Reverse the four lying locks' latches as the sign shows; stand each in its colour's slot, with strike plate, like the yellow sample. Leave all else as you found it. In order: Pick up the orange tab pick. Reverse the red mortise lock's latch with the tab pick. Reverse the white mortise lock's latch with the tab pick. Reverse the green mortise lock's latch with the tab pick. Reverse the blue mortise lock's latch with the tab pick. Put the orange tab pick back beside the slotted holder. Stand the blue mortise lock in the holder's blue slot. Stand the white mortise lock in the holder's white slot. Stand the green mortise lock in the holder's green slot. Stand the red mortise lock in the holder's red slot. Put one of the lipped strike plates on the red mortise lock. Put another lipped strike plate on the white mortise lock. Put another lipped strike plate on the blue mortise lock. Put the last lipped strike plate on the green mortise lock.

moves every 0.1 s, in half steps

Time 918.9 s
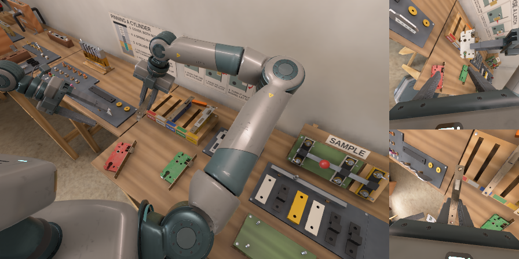C551 R453637390463593500588535469022e556581355 L416631369570571506571430506088e294596326

R612496615496552448500 L558522475510514519500
R601504604498546454500 L583534465512520527500
R583520585501538462500 L605542459515524533500e616434591
R561538561504528474500 L617548454515528537500e642424597
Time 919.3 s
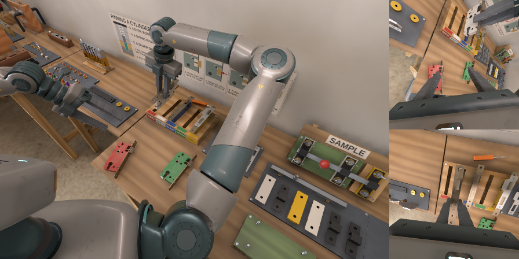C551 R468639406486599504584514448022e549575356 L429637364560580504580441494088e305590336

R537554535 L622550450515530539500
R519556514503508492500e493516513 L624550450513532539500
R508546503e495516510 L624550450511532539500
R502528500e495510508 L622550450511534537500
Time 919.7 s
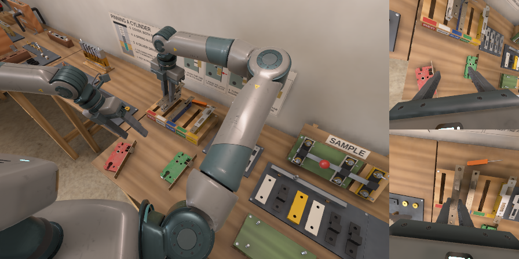C551 R472647410492599506582510444022e548577358 L449645356541591501588460476088e332577351

R500512498e496506504 L620548450509534537500
L620548448507534536500
L620548448505536536500
L616544450503534534500
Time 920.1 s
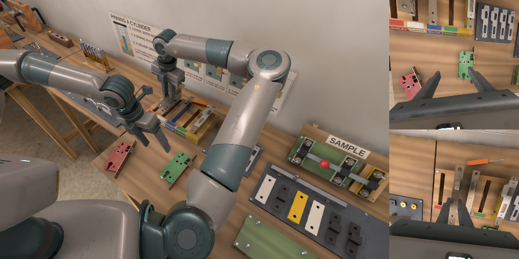C551 R472649410492599506582510444022e548578358 L468653349522598498588480457088e366572358

L607540453503532532500
L587532461500526526500
L564524471502520520500
L539514481501512512500
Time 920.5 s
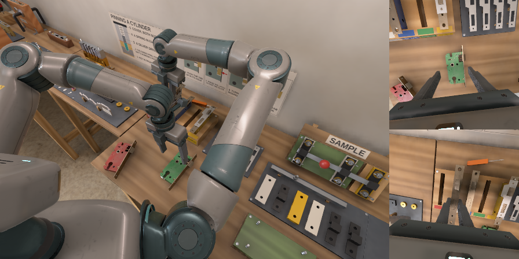C551 R472649410492599506582510444022e548578358 L481658344508600496584492446088e393573358

hold
hold
R498496498
L500498498
hold
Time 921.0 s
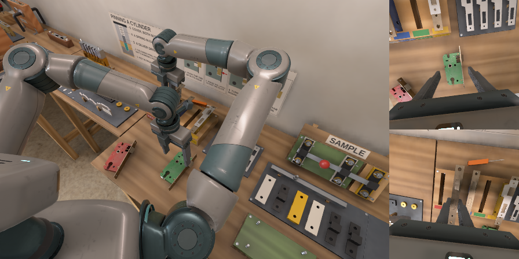C551 R472649410492599506582510444022e547578358 L484659343505600497582494444088e398574357

hold
hold
hold
R496494498 L496498498
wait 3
